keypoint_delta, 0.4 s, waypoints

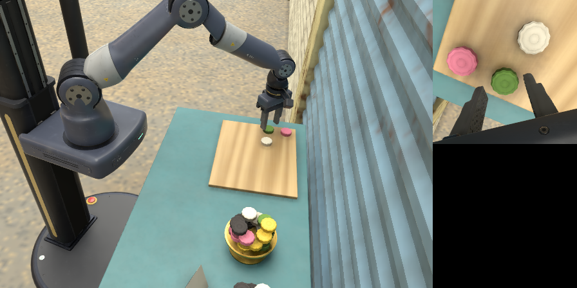R 222 742 976, 0 100 1, -81 0 -58, 48. Base. Camera 792, 3 65 75, 100 -5 0

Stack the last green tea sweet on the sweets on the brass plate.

R500520501493500497507500502 B500500500
